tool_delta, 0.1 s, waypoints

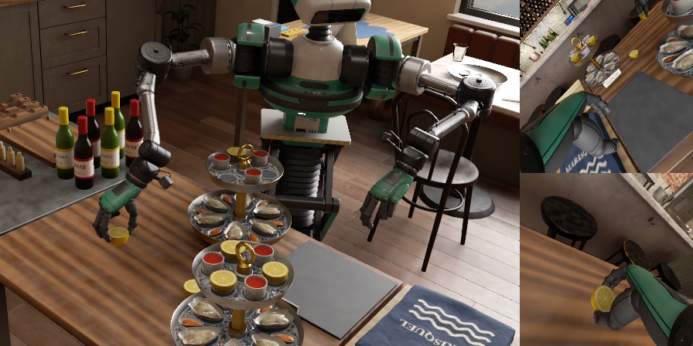R -269 934 1392, 0 100 0, -83 0 -56, 44, tips 16 16 124, 23 74 125, 7 75 125, -10 41 57, -21 41 51. L 373 841 1409, 0 100 1, 76 -1 65, 50, tips 15 -14 125, 24 -79 125, 6 -79 125, -10 -40 66, -21 -39 60. Base. Camera 1061, 4 46 88, 100 -9 0

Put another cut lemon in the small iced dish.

R502475428500499502486t501509499i500496499m500495499r499502499l501499501 L500500500500500499501t500500499i500501500m500501500r500501499l500500500 B500500500
